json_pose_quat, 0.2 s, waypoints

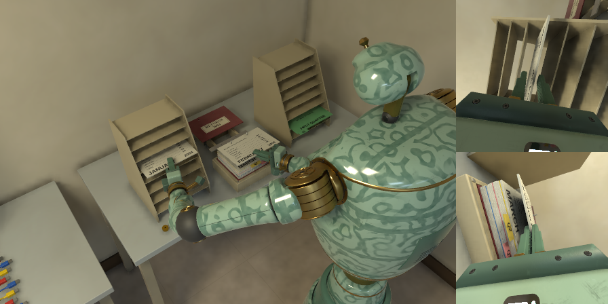R 552 7 910, 93 35 -12, 13 1 99, 3. L 632 335 994, 94 -34 0, 0 -1 -100, 22. Base. Camera -390 722 2041, 62 -38 -69, -57 -82 -6
{"right": {"position": [0.552, 0.007, 0.910], "rotation": [0.367, 0.438, 0.607, 0.552], "gripper": 0.003}, "left": {"position": [0.632, 0.335, 0.994], "rotation": [0.405, -0.410, 0.575, -0.581], "gripper": 0.022}, "base": [0.000, 0.000, 0.000]}

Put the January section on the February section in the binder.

{"right": {"position": [0.552, 0.007, 0.907], "rotation": [0.368, 0.438, 0.606, 0.552], "gripper": 0.000}, "left": {"position": [0.632, 0.334, 0.996], "gripper": 0.004}}
